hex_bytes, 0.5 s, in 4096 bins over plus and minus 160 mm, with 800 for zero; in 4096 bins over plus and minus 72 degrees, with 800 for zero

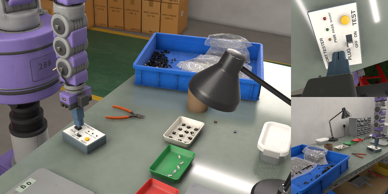R -215 730 1104, 3 100 -3, -66 0 -75, 0. Base. Camera 798, 1 49 87, 100 -2 0

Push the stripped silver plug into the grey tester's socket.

7F67F08157FC8337FEFFF800800800
